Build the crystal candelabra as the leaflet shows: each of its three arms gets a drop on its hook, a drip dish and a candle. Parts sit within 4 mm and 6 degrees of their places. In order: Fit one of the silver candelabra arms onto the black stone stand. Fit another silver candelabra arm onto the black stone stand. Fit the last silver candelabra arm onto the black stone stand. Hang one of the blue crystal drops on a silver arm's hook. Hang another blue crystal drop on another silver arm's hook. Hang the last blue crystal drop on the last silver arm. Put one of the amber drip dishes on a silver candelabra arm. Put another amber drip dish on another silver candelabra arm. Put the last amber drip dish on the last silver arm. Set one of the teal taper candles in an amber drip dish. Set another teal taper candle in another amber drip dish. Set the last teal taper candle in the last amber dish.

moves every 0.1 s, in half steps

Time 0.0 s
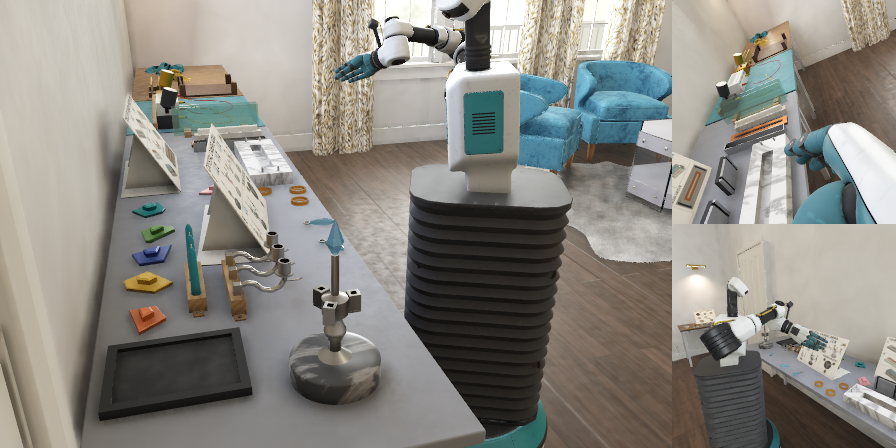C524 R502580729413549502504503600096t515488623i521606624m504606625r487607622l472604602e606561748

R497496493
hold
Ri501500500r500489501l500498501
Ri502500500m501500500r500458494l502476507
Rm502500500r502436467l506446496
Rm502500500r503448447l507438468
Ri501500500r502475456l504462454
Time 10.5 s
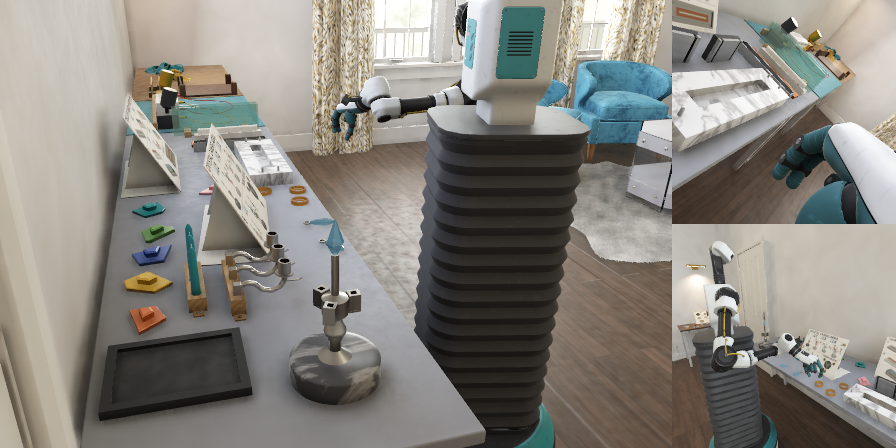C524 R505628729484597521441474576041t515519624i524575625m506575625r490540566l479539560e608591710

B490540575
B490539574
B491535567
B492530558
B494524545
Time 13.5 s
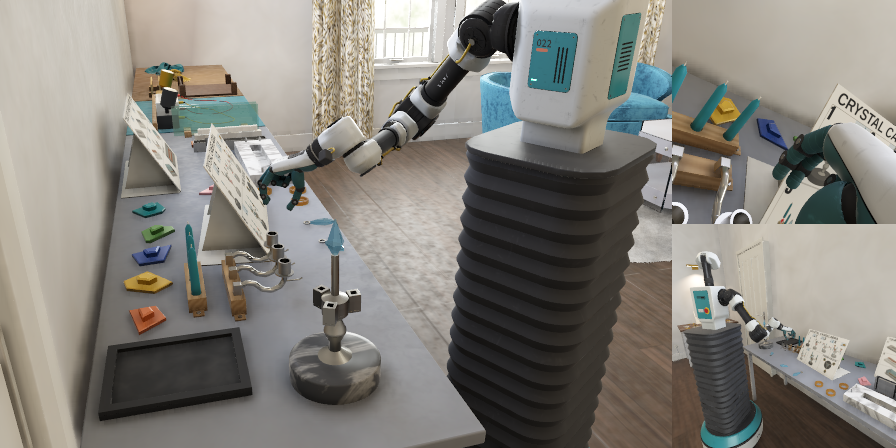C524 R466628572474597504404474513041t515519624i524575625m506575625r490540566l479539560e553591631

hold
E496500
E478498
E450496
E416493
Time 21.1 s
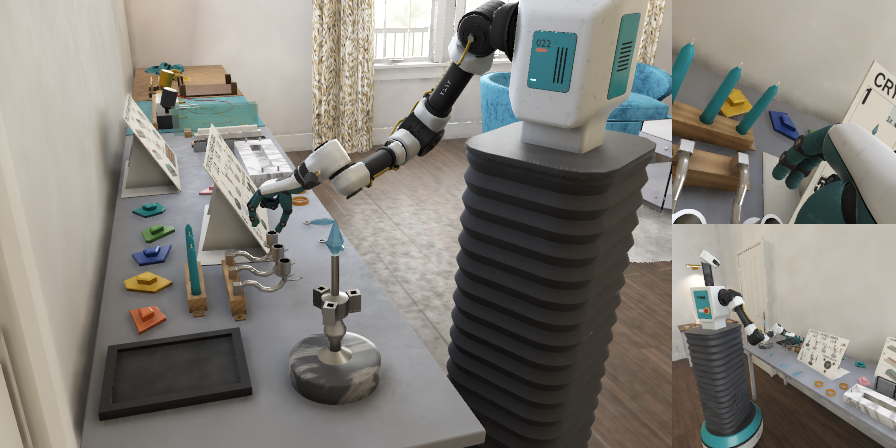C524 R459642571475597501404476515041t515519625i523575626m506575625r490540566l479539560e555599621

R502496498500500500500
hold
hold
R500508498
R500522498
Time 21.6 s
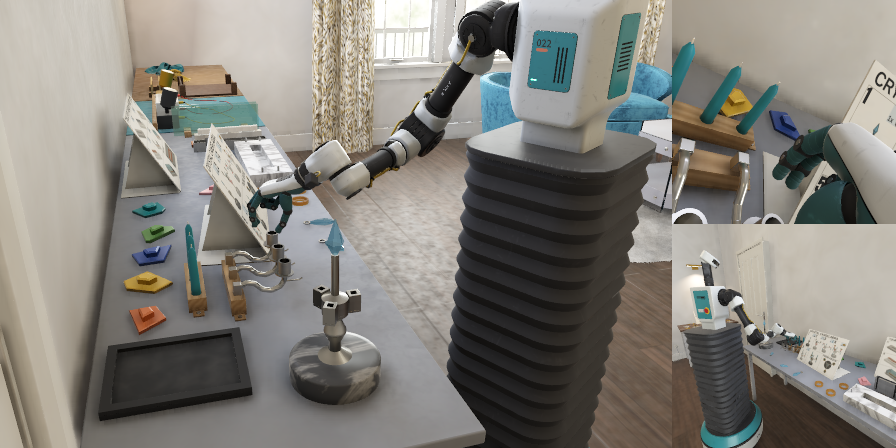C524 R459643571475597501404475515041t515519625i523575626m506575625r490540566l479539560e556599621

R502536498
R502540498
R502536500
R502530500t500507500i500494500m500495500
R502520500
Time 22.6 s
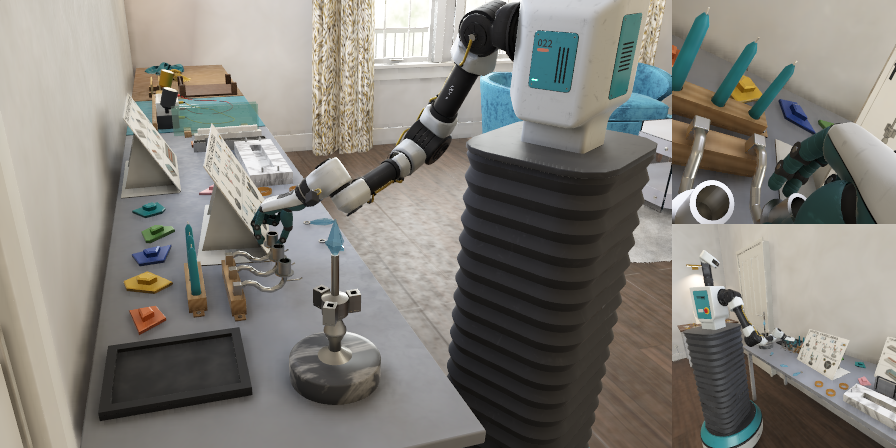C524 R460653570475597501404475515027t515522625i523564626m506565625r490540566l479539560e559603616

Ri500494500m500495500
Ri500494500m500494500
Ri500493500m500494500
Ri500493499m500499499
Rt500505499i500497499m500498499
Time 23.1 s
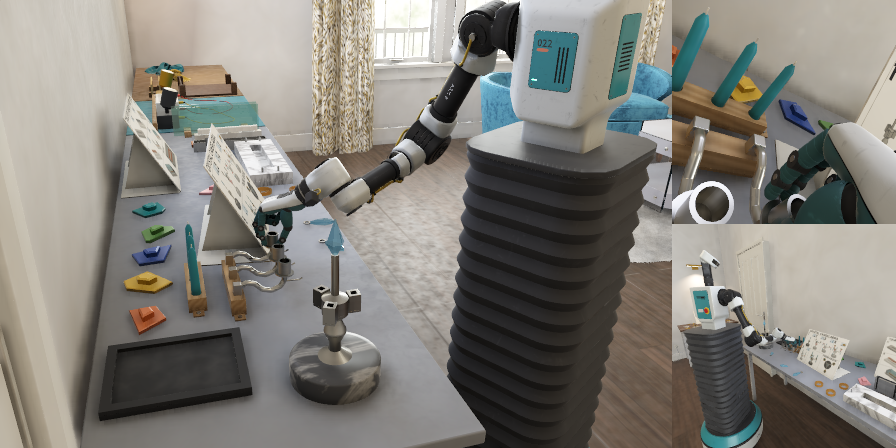C524 R460652570475597501404475515020t515522625i524553626m507560626r490540566l479539560e559603616

Rt501513497i499497498m500495497r500500499l500500499
Rt501520495i499495497m499491496r500500497l500500497
Rt502524494i498493497m499489495
Rr500500497l501500497
R498492500500500502500r500500497l501501498
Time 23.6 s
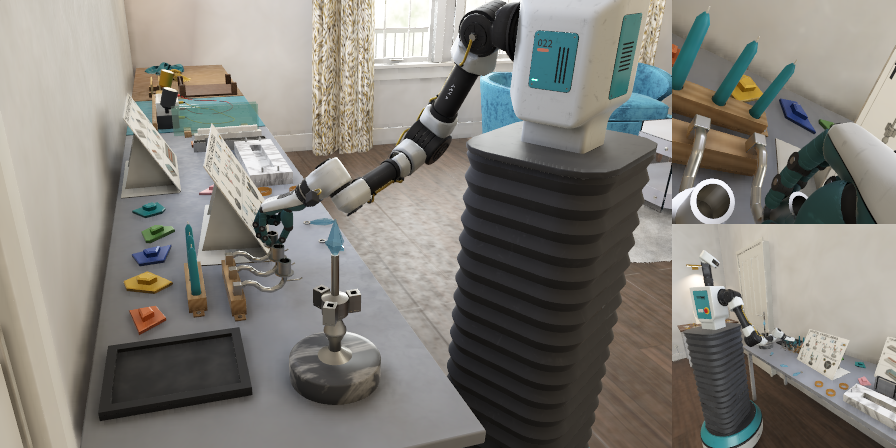C524 R460653570475597501404476515014t515524625i522546622m507560626r490540563l479539557e559603616

R498476500501500504500l501501498
R498460498r500500497l500500498
R500450498499500506500t502520494m499485494l500500498
R502448498m499484493r500501497l500500498
R504450497499500506500
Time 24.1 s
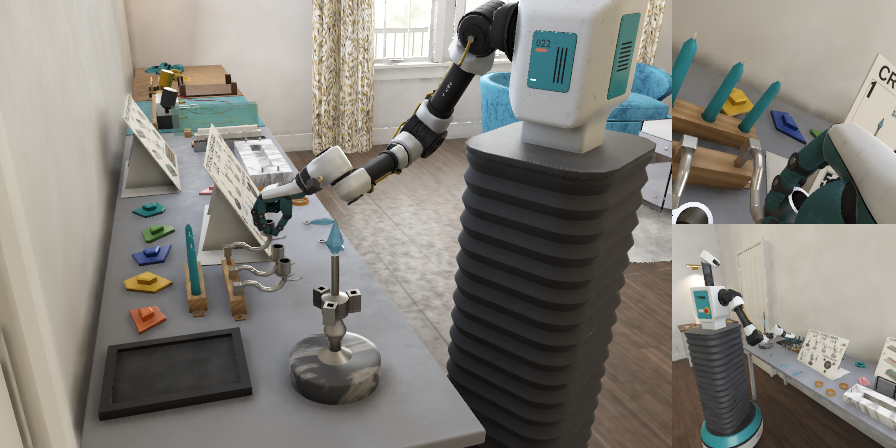C524 R459644571473596500405473515012t515527624i521545622m507564628r491540558l479540553e557600620

R502460498t502518495m498483492l500501498
R502478500t501519494m498485493r499501498
Rt501511496i500496499m499494498
R502498498t501510497i499494499r499501499l500501499
Rt500497503i502502502m501503504r500499510l500498508
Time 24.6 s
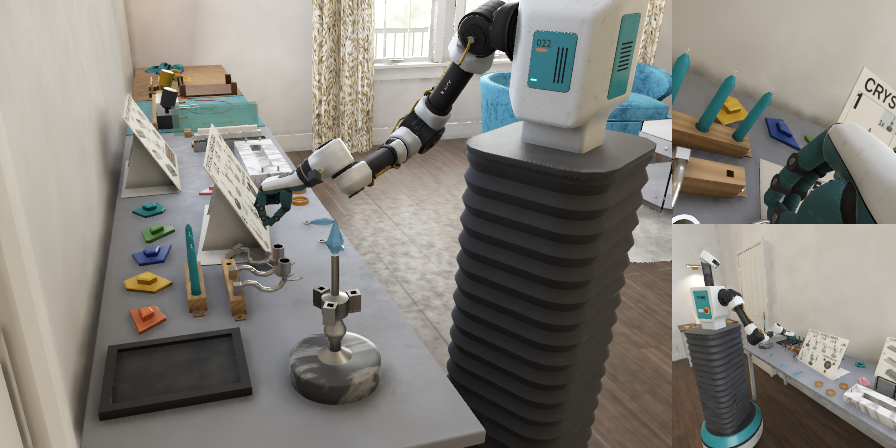C524 R460640571471596499405472515000t515539621i523548624m505548621r490541556l478541551e556598623

Rt500498503m501503504
Rt500500502i501502501
Rt500503501
Rt500505500
Rt500505500
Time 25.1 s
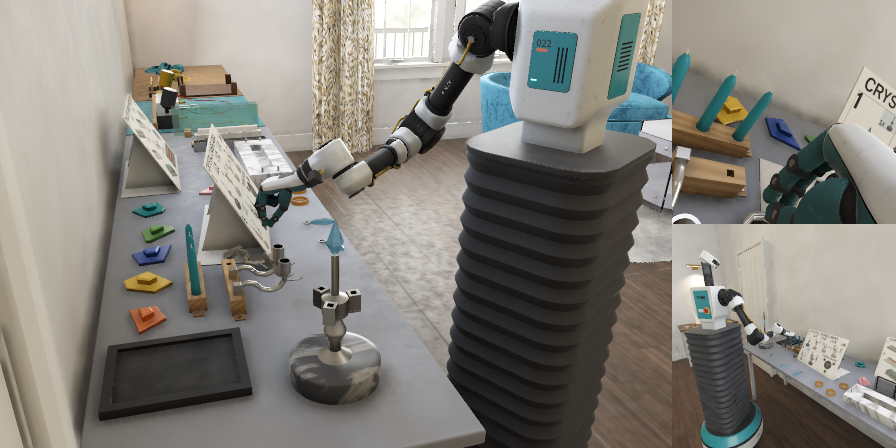C524 R460640571471596499405472515000t515540624i524550625m506551625r490540566l478539559e556598623

Rt500505498i499497499m500498499r500500499
Rt501512495i498494497m499494497r500500497l501500498
Rt501508497i499496498m500496498l501501497
R505494491t501504499i500499500m500498500l501500498
R515486469502500500500t500495500i501507501m501507501l501500500
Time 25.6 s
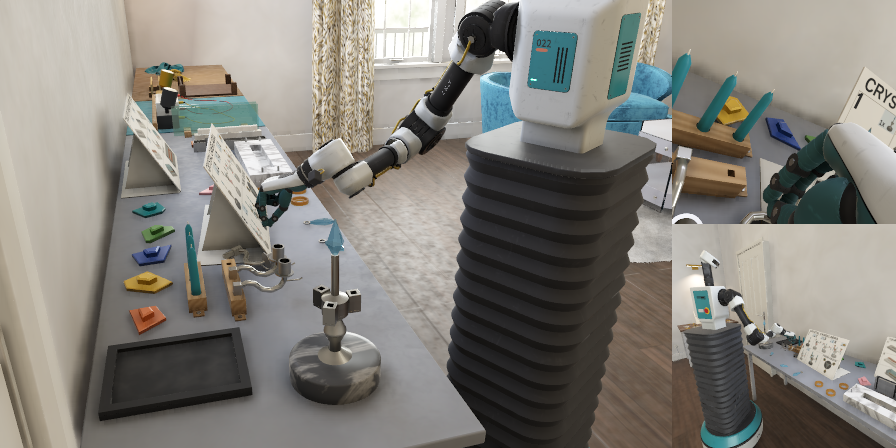C524 R460640570471596500405472515000t515542624i524551626m506550625r490540563l479539557e556598622

R526474447504502499500t500484501i501516501m501519502r500500502l500500502
R535468431506502497500t500479501i500519500m501522500l500500502
R537476429506500497500t500481501m499517500r500500502
R525508445505500495500i499512499m499509499
R513532467503500495500
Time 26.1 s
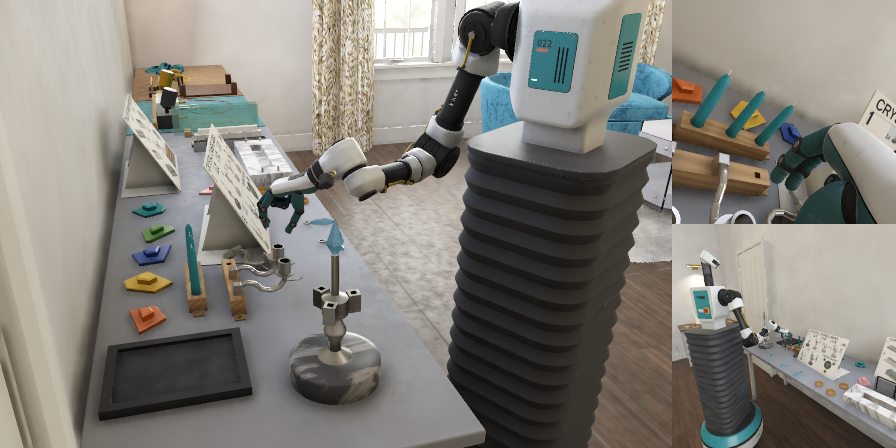C524 R467636557473596503405473515037t515520625i524570626m506573626r490540566l479539559e563609605

R504528487
R501510496m500501500
hold
hold
R502508498
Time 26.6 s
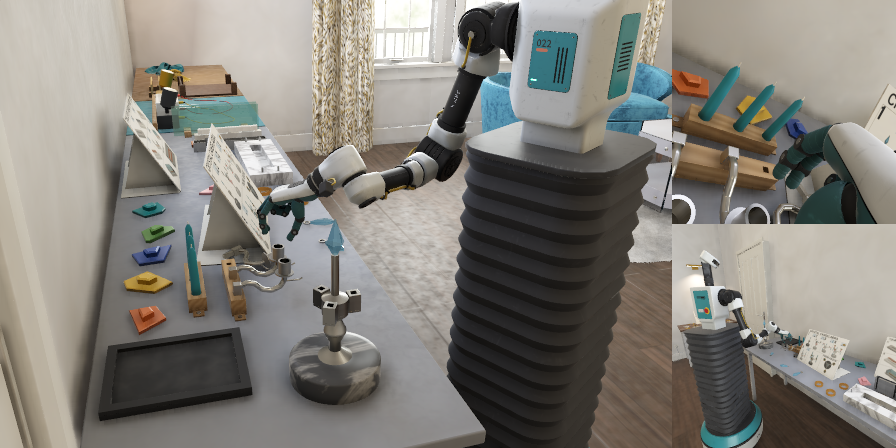C524 R467640555474597504405474515042t515518625i524575625m506575625r490540566l479539559e564610602

R502522498502500500500
R502536498
R502540498
R502536500500498500500
R502530500t500507499i500496500m500495500
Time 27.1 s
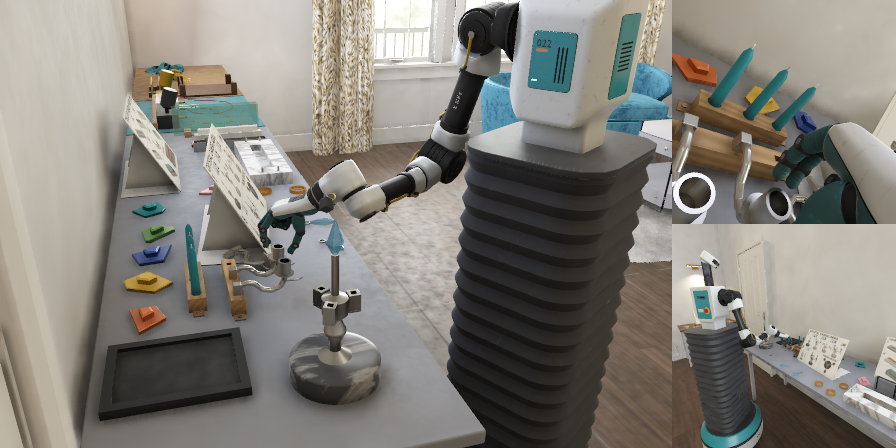C524 R468649555475597505404474514042t515518625i524575625m506575625r490540566l479539559e566611600

R502518500
R502510498t500506500m500495500
Rt500504500i500496500m500495500
Rt500503500i500496500m500495500
Rt500504500m500498500
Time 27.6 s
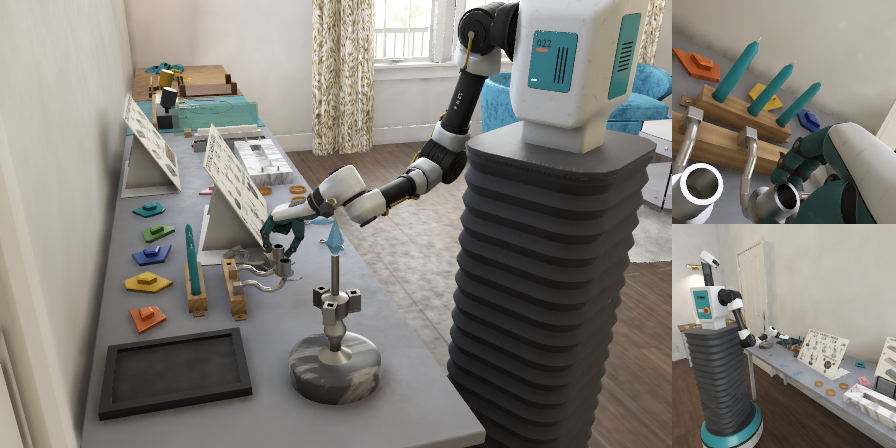C524 R468651555475597504404474514027t515527624i524568625m506568626r490540566l479539559e567611600

Rt500504500i500496500m500500499
Rt500504500i500496500
Rt500501499i500501500m500498499
Rt501508498i499498499m500494499r500500499l500500499
Rt501515495i499494498m500490497r500500497l500500497
Rt502519494i499490497m499489496
Ri499491498r500500497
Rr500500497l501501498
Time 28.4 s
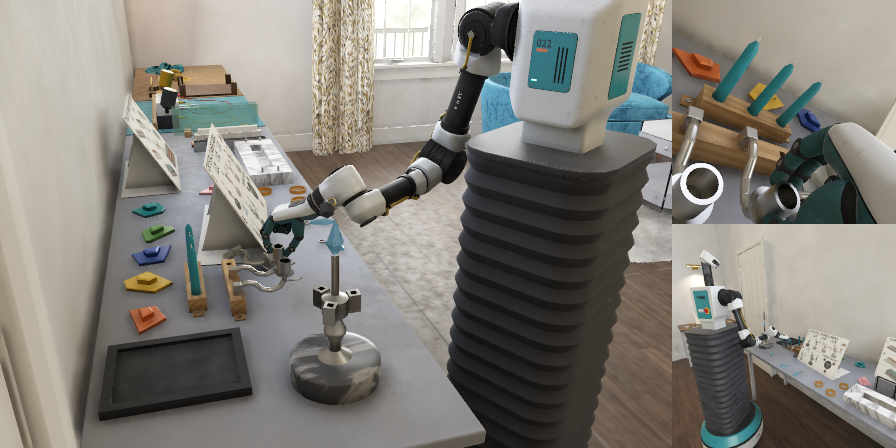C524 R468651555475597504404474514022t515530624i524566625m506567625r490540563l479539557e567611600

Rl501501498
Rr500500497l501501498
Rl500500498
Rr500501497l500500498
hold
Rr500501498l500501498
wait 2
R500480500500500502500r499501499l500501499
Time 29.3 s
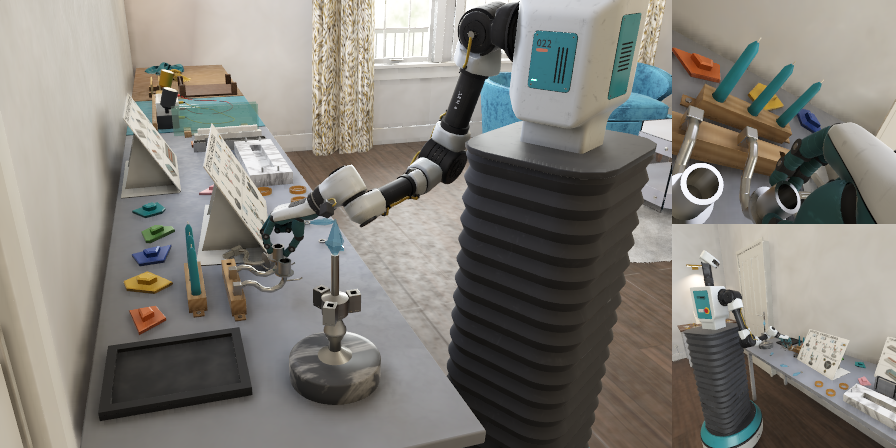C524 R468651555475597504404474514022t515530624i524566625m505567625r490541557l478541551e567611600

R502462500499500504500
R502450500
R504452497499500504500
R502452498
R502456500499500504500
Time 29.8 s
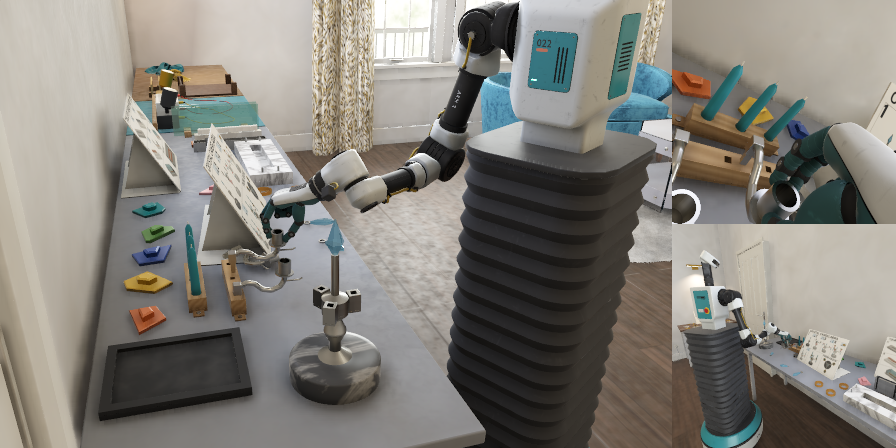C524 R468641555472596503405472514021t516530624i524566625m505567625r490542556l478542551e566610602

R502468500
hold
hold
Rt500517495m501491497r500501499
hold
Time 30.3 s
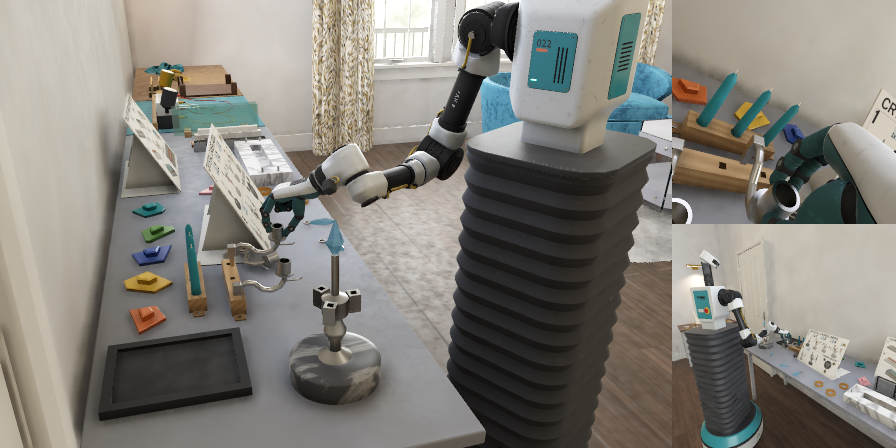C524 R468638555471596503405471514022t516530624i524566625m506567625r490542556l478542551e565610603

R496490490502494500500
R490480477504484499500
R484468464504472497500
R484462454503464493500
R484460450505460493500
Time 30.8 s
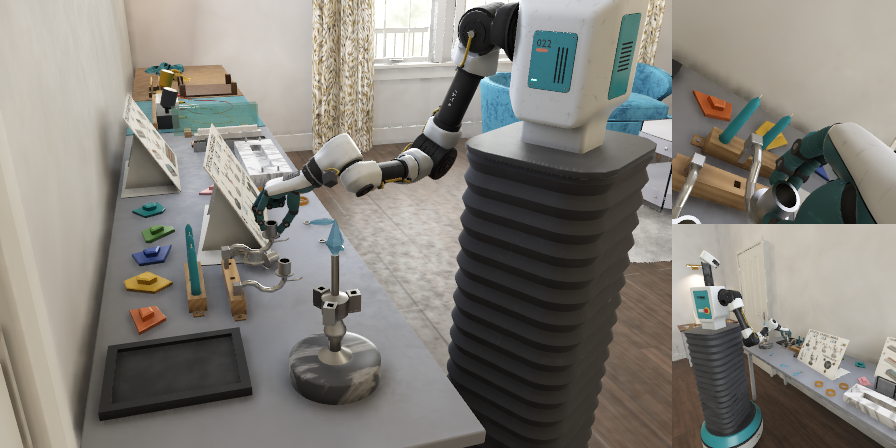C524 R465634549474596501404474498022t515530624i524566625m506567625r490543556l478542551e561609603

R487460447505460493500
R489462449505458493500
R493464446505458491500
R496468450503458493500
R498470450503458493500
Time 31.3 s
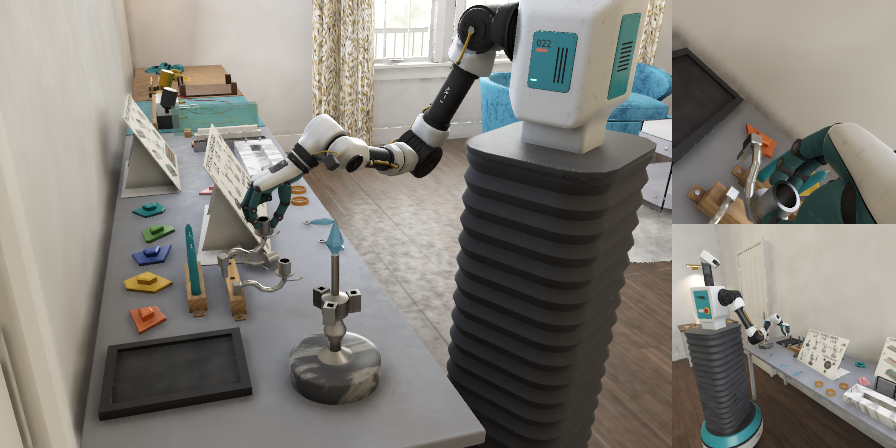C524 R463625535481598496410481460022t515530624i524566625m506567625r490543556l478542551e551606599

R500470451503458493500
R500468453503458493500
R501470455501458496500
R503470457499458496500
R503470459499458496500
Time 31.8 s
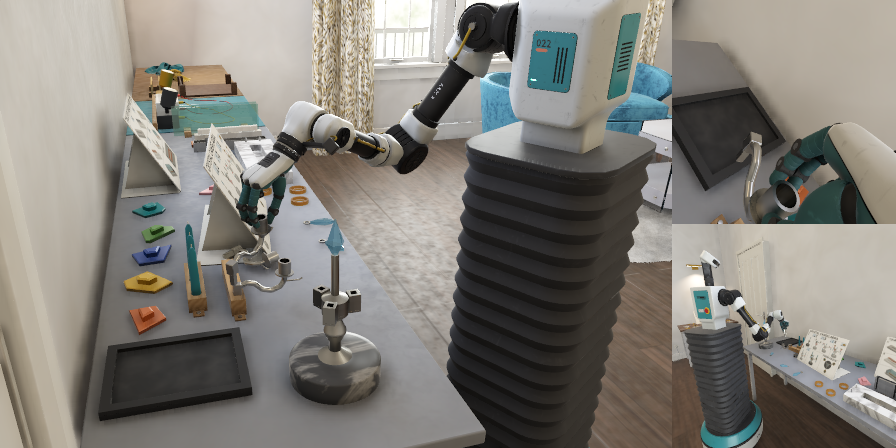C524 R463619524488599493430486430022t515530624i524566625m506567625r490543556l478542551e542603596

R504470463499458496500
R504472465499458496500
R504472465499458496500i498491497
R505472467497458496500
R507472468497458496500
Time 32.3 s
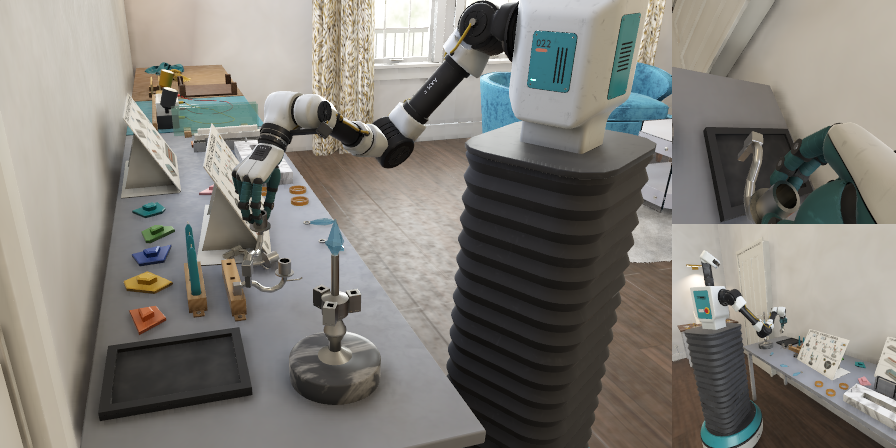C524 R464613516494599490458488410022t515530624i523566625m506567625r490543556l478542551e532598591

R507474470497458496500
R509474470497458496500
R512476472495458497500
R515478471495458497500
R517480471495458495500
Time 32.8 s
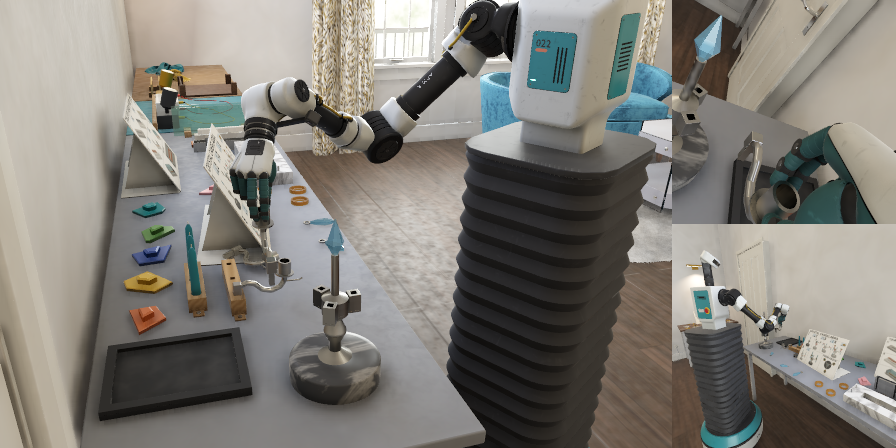C524 R466609509501599487489487401022t515530624i523566625m506567625r490543556l478542551e525592584

R519480470495458495500
R522480472495458495500
R524482472493458497500
R526484471491458497500
R526488471491458497500
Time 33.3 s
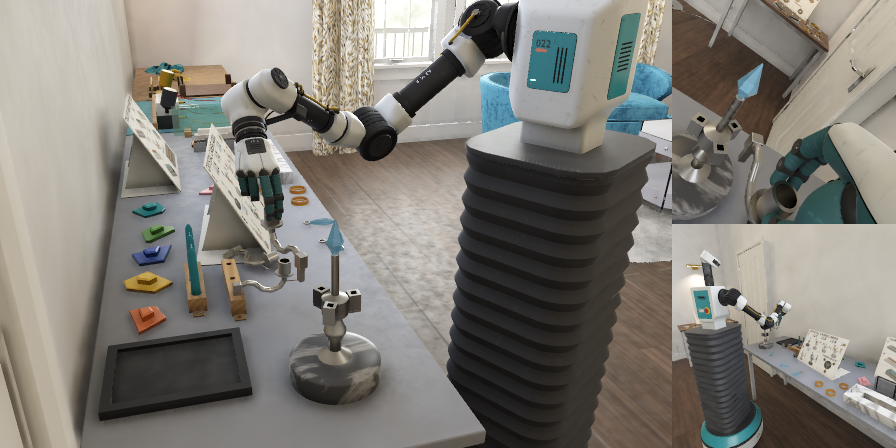C524 R471606502510598484524482405022t515530624i523566625m506567625r490543556l478542551e521587573

R526498473491462495500
R523512478491470497500
R518518485493480497500
hold
hold
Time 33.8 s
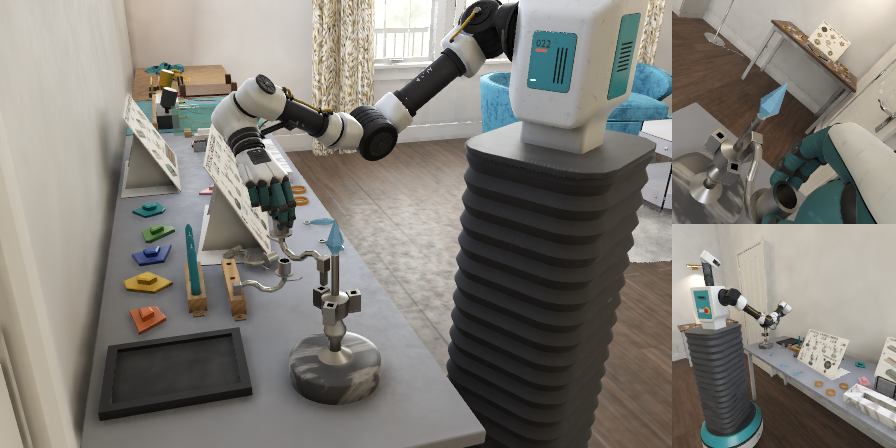C524 R475608497516597482545476414022t515530624i523566625m506567625r490543556l478542551e520585565

hold
hold
hold
R504496501
R505496503
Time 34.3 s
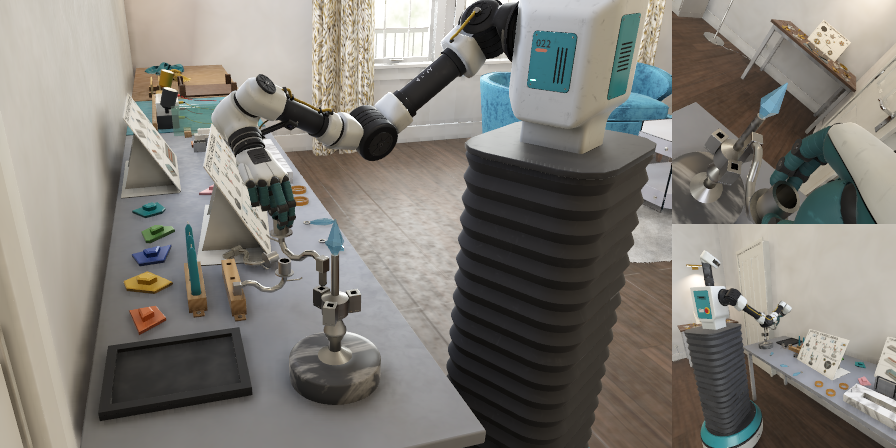C524 R475608497516597482544476414022t515530624i523566625m506567625r490543556l478542551e520585565

hold
hold
hold
R501496504502502500500
R499498508506506499500
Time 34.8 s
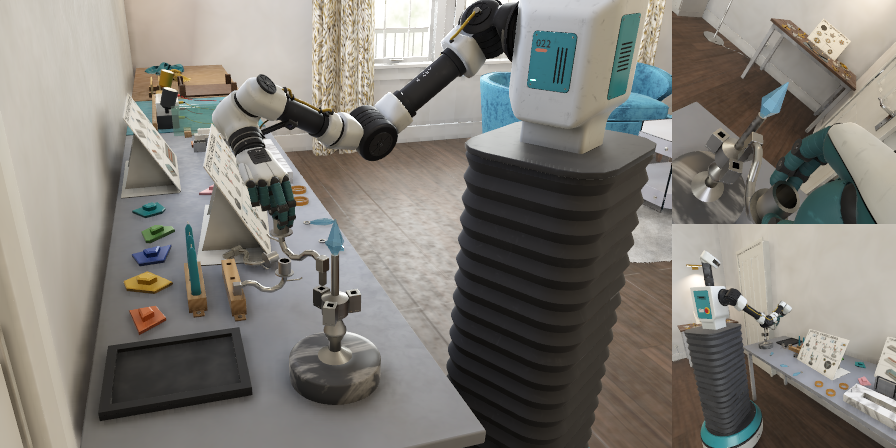C524 R475608498516597482544477413022t515530624i523566625m506567625r490543556l478542551e520585566

R499500508
R503502504
R504504501
R504506499
R504506499
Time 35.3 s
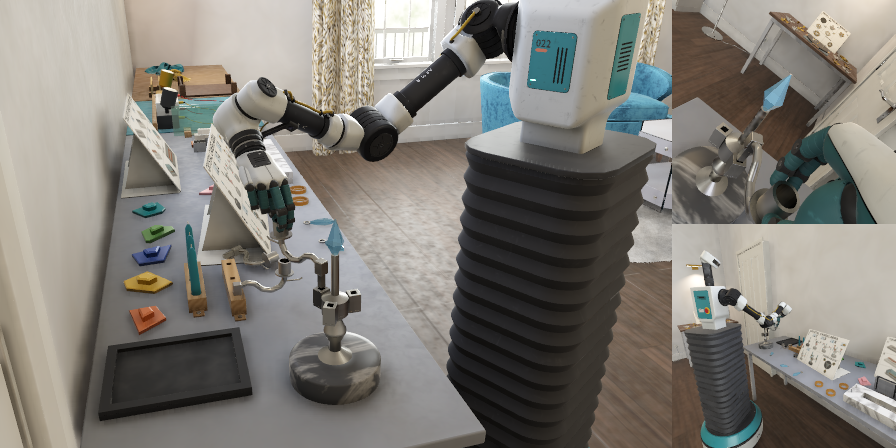C524 R475610499516597484542479412022t515530624i523566625m506567625r490543556l478542551e520586567

R502502500
R502502502
R502502502
R504504501
R504504499
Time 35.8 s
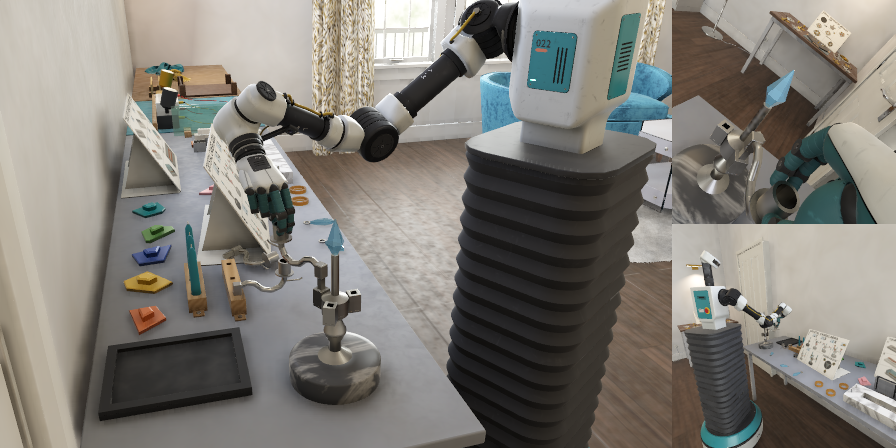C524 R475612499516597484542479412022t515530624i523566625m506567625r490543556l478542551e521586567

R504502499
hold
hold
hold
R504502499
R504512499
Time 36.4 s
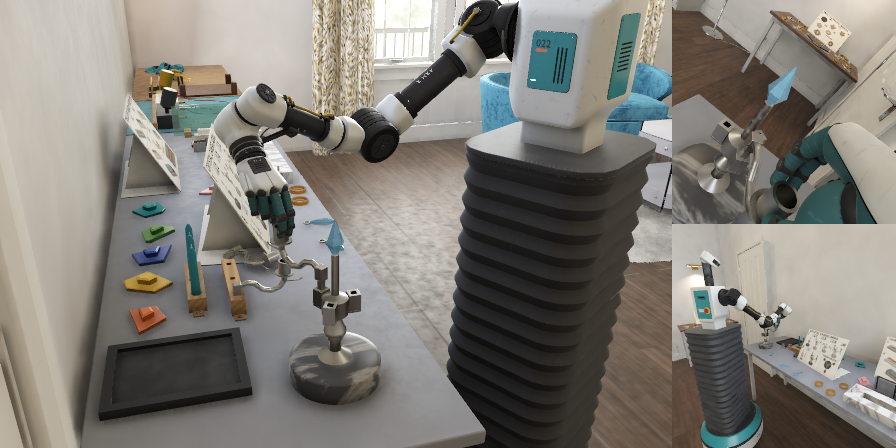C524 R475613499516597484542479412022t515530624i523566625m506567625r490543556l478542551e521586566

R504518501
R502518502498500498500
R502516502
R500512502498500498500t500513496i499493498m500493498
R502504502498500498500t500504499i500498499m500498499
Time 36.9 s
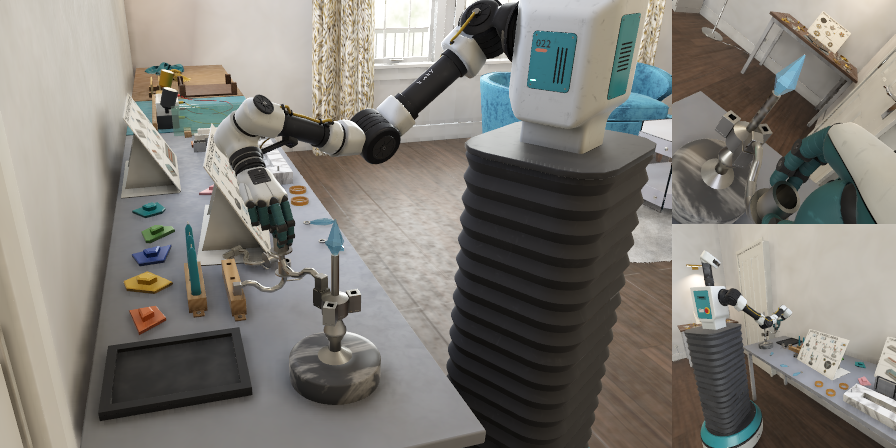C524 R474618499517597483542477412022t515530624i523566625m506567625r490543556l478542551e522587567

R502500502t500499500i500501500m500501500
Rt500497500i500504500m500503500
Rt500495500i500505500m500505500
Rt500491500i500509500m500508500r500499504l500498504
Ri500505500m500505500l500499503
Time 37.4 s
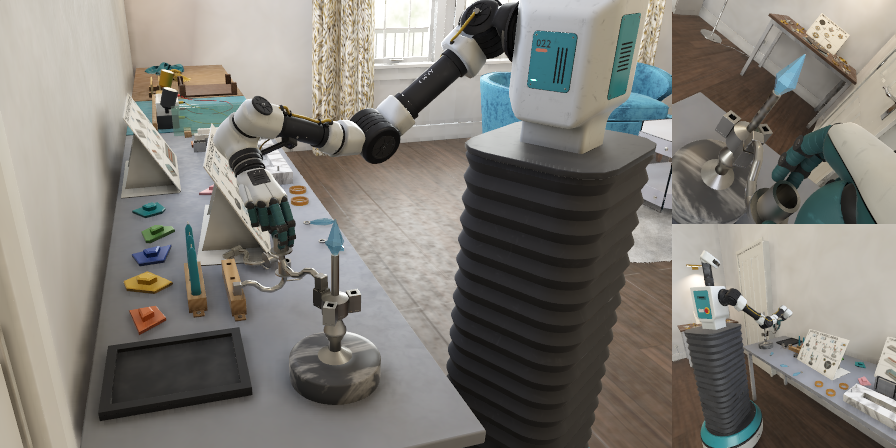C524 R474619499517597482542476412037t515522624i524574625m506574625r490542558l478541552e521587567

Rt500495500m500502500r500498507l501498506
Rr500499503
Rr500500502l500500503
Rr500500502l500500502
hold
Rr500500502
Rr500500502l501500501
R504480499
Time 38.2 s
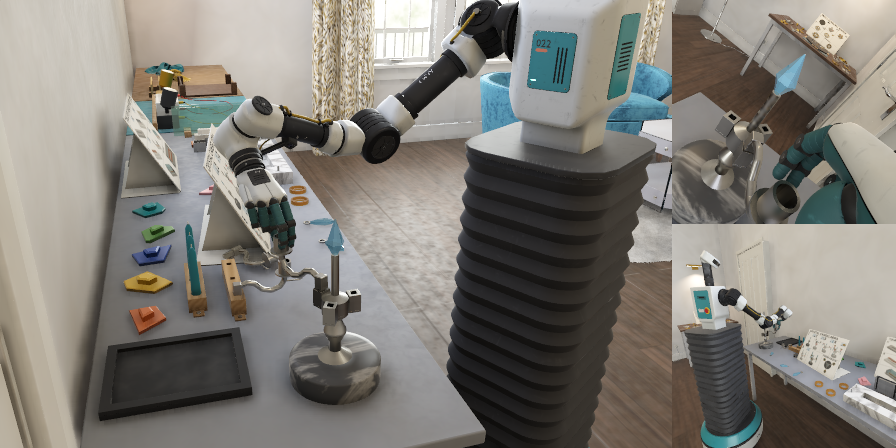C524 R474619499517597482542476412041t515519624i524575625m506575625r490541564l478540558e521587567

R504452499
R500428502500502502500r500500501l500499501
R499420508500506502500
R491438520502514502500
R480468536507526503500
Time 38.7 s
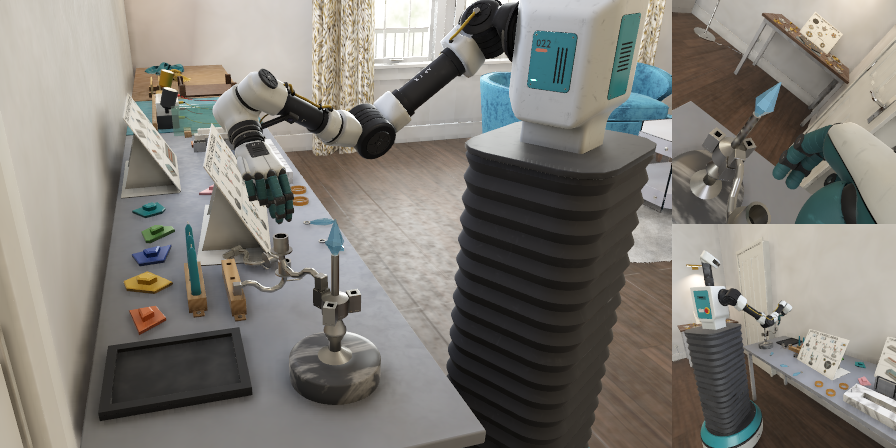C524 R474606500516597482539477411041t515519624i524575625m506575625r490541566l478539560e519585570

R471502547509534505500
R470522554509538505500
R471532556509540505500t500511500i500490500m500489500
R475536555507540507500
R477540555507540507500t500511500i500489500m500490500
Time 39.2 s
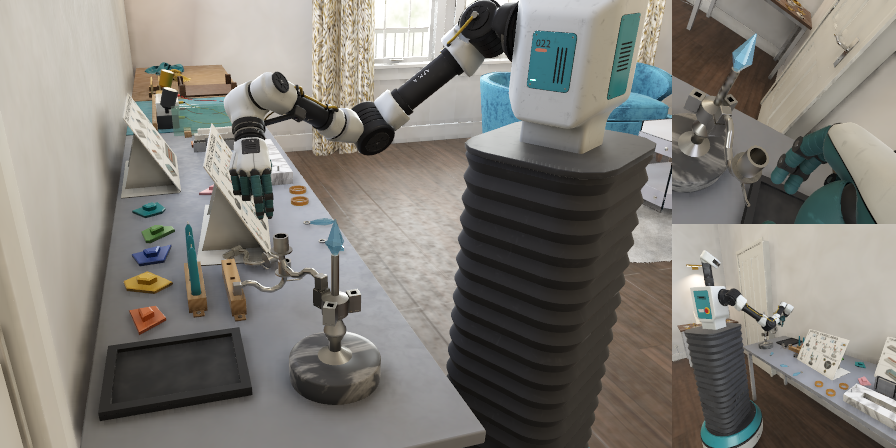C524 R465610514507599486509485401026t515526624i524567625m506567625r490541566l478539560e521588586

R481544556507538505500t500503499i500499500m500499499
R483548556509538505500t500502500i500498500m500498500
R487552557509540505500t500503499m500497499
R489554557507540505500t501510497i499494498m500493498r500500497l501501498
R492558562505540505500t500501500i499500500m500499500r500499500l501500500
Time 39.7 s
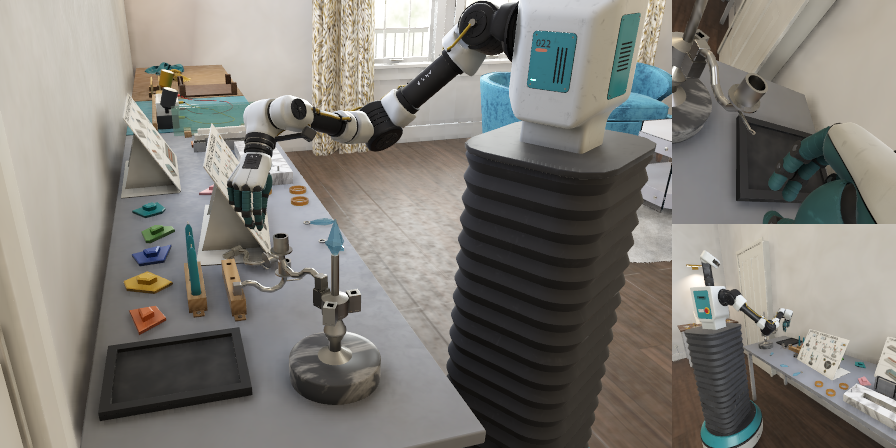C524 R461621526499600491479491403016t515532624i524563625m506562624r490541566l478539560e528590603

R492558564505540505500t501505499i500498500m500498500r500500499l500501499
R495560570505540507500t500496501i501503501m500502501r500500501l500500501
R496558572503540508500t500504499i500498499m500498499r500500499l500500499
R497558578503540508500t499495502i500501501m500503501r500500501l500500501
R497556582503540508500i500500501
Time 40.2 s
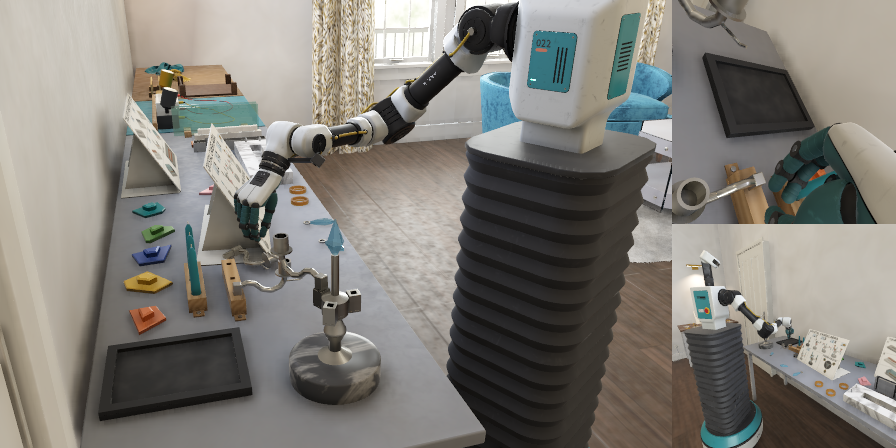C524 R458638545491600496445492417010t515536623i523561624m506560624r490540565l479539559e537590618

R500556585501540506500
R499558589501540506500
R499562589501538504500
R499566579501532504500
R501564557500522502500
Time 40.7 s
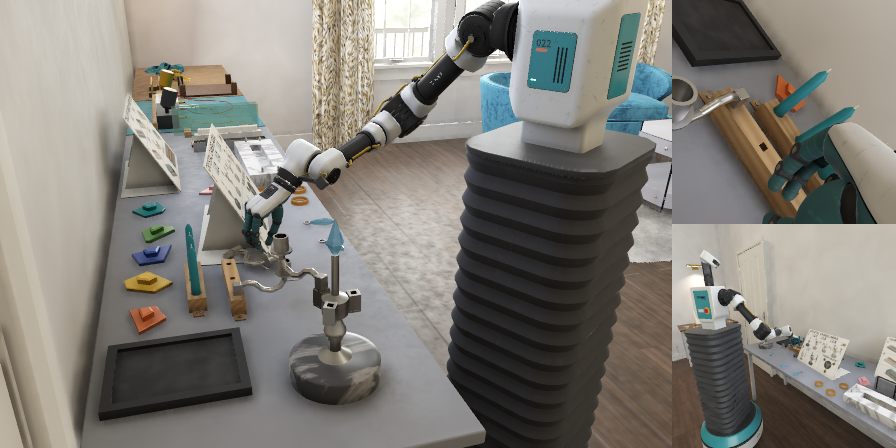C524 R457653567487599500422490438016t515531625i524562626m506563625r490540566l478539560e546589628

R501548530500512502500
R502524510
hold
R502498498
hold
hold
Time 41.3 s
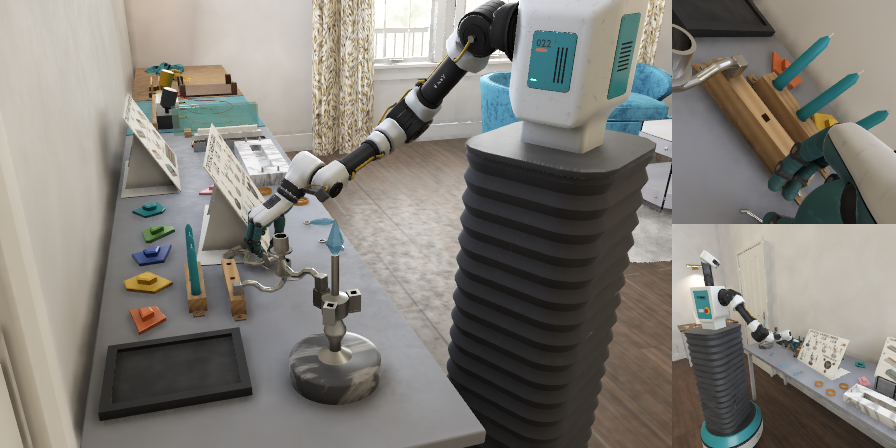C524 R457660571486599501419489442016t515531625i524562626m506563625r490540566l478539560e548592626

hold
R499496496
hold
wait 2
R500510498
R500522498502500498500
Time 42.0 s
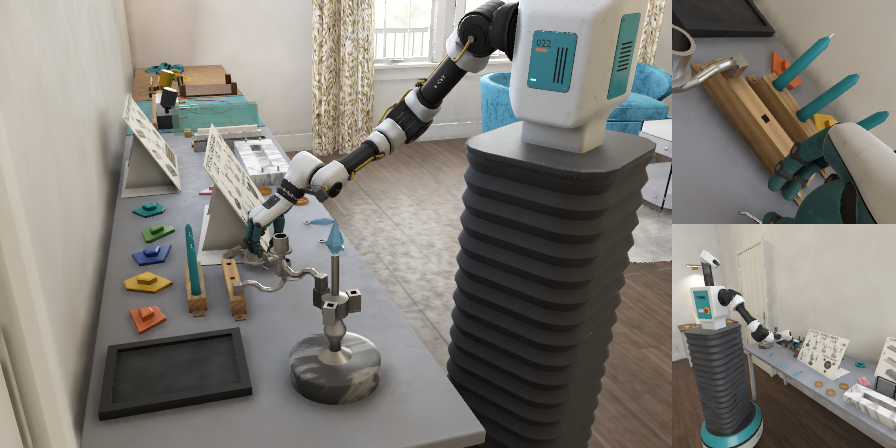C524 R457660571486599501419489442016t515531625i524562626m506563625r490540566l478539560e548593626

R501534496
R501536496
R502534498
R500526498
R500518498
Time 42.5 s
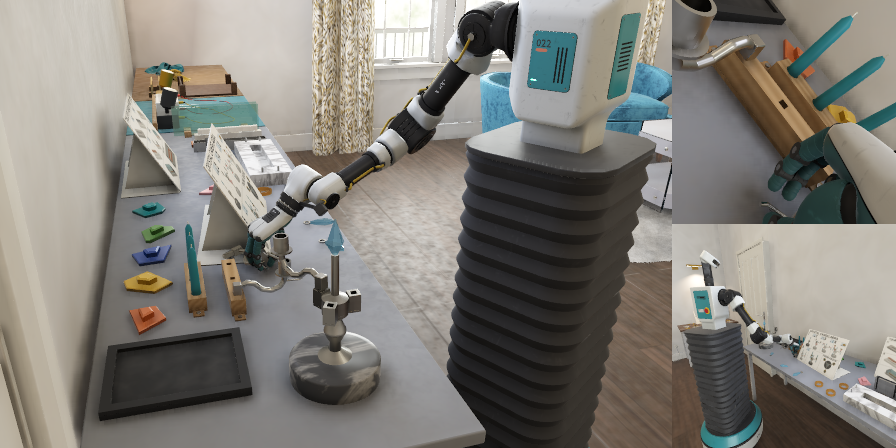C524 R457668571487599501419490442016t515531625i524562626m506563625r490540566l478539560e550598619

R502512498
hold
R502500500
hold
Rt500506500i500495500m500495500
hold
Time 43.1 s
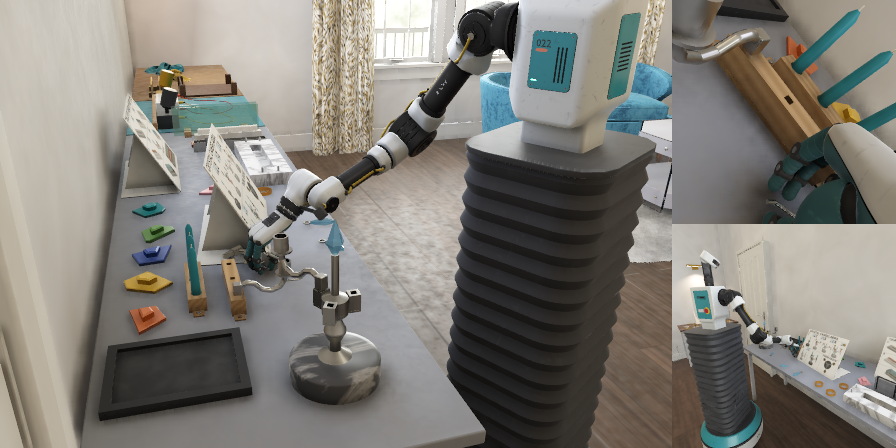C524 R456671571487599501419490442016t515531625i524562626m506563625r490540566l478539560e550599618

Rt500506500i500494500m500495500
Rt500505500i500494500m500495500
Rt500505500i500494500m500495500
Rt500505500i500494500m500495500
Rt500503499i500498499m500499499
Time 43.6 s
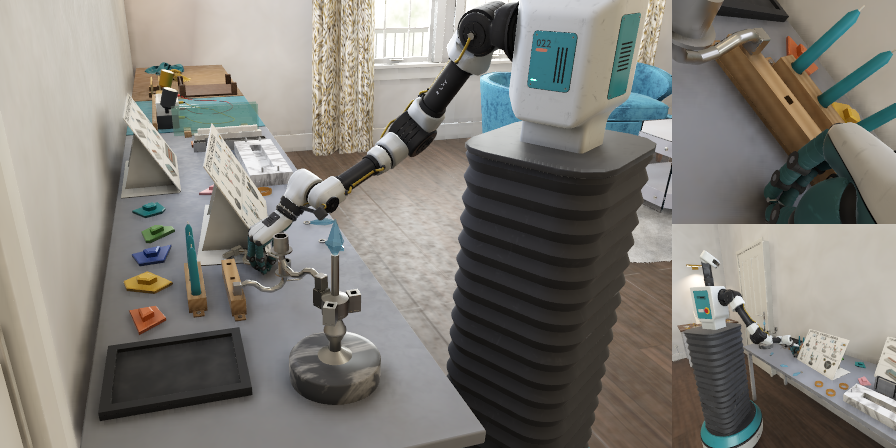C524 R456671571487599501419490442000t515539625i524553626m506555626r490540566l478539560e550599618

Rt501508497i499497498m500497498r500500499l501500499
Rt502513495i498494497m499495497r500500497l501500497
Rt502515495i499496498
Rt502512496i499498498m500497499r500500497
Rt502511497i500498499m500497499r500500497l501500498
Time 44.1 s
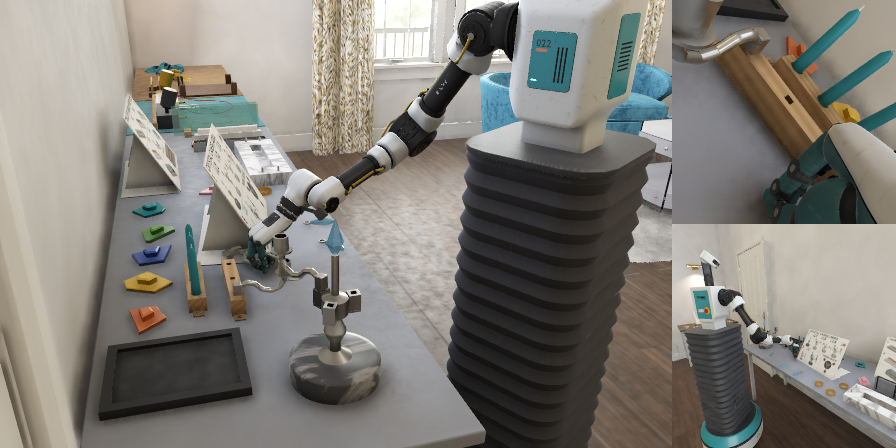C524 R456671571487599501419490442000t514542624i523549625m506552624r490540563l479539557e550599618

Rl501500498
R502496498t503512496m500496498r500500497l500500498
R507496493i499497498m500495498r500500497l500500498
R512496488t503513495l500500498
R519496481r500501497l500501498
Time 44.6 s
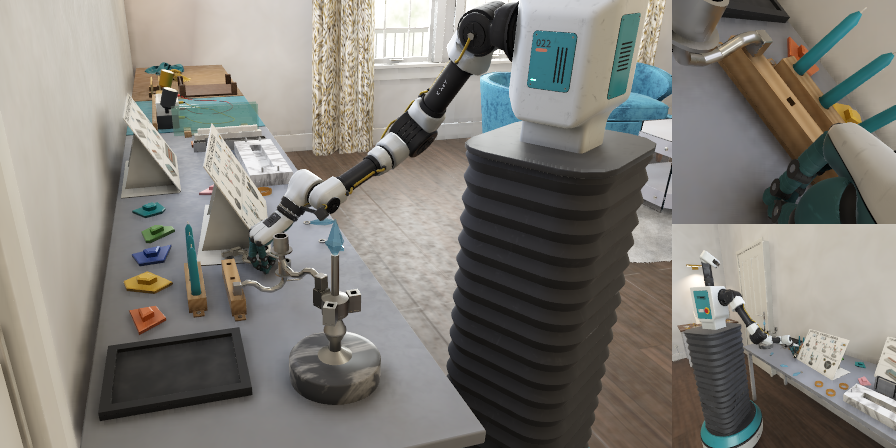C524 R457671570487599501419490442000t514542624i523549625m507552625r490540559l479539554e551599618

R523496478t503514495l500501498
R528496471500498500500i499496498
R532496470500496500500r499501499l500501499
R535498468500494500500m499495497l500501499
R534498472502494500500t503515495r500502499
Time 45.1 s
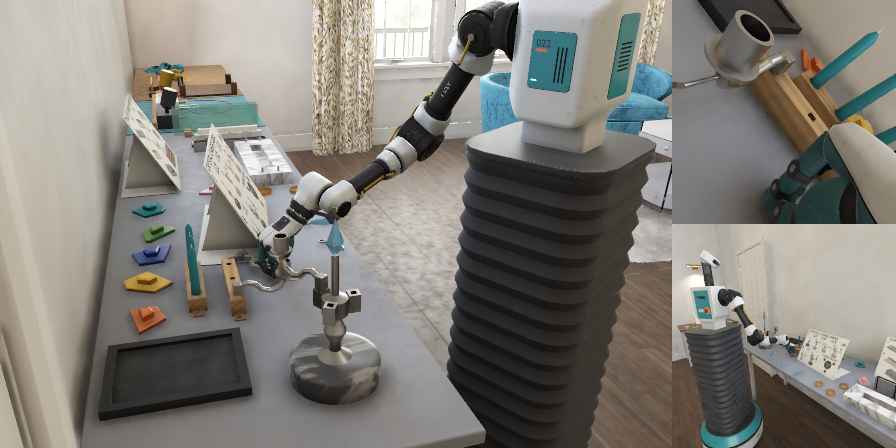C524 R464671564487599501420490440000t514542624i524548625m507552625r490541556l478541551e555601617

R534496474500492500500
R535496476500492500500
R533498480500490500500m499494497
R531498481500490500500t504515494i498495498
R532498485500488500500t504516494
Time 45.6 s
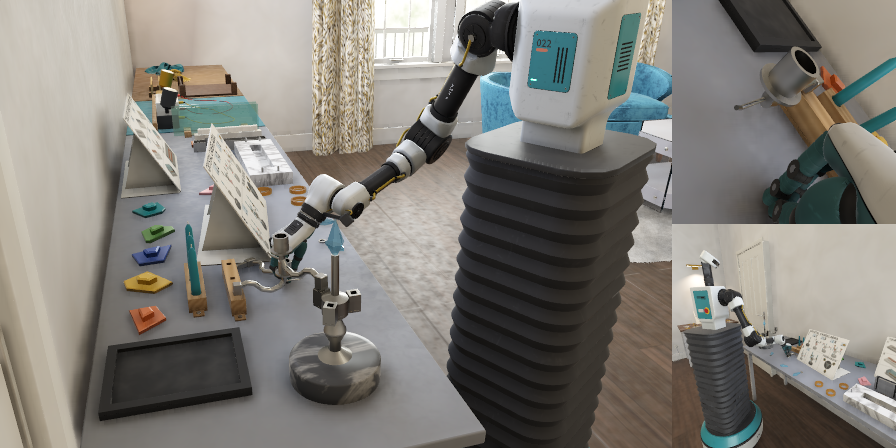C524 R471671559487599501424490435000t514543624i524548625m506552624r490543556l478541551e560603617

R532496487500486500500
R531496491500484500500
R531496491500484500500
R530496495500484500500
R530496495500482500500
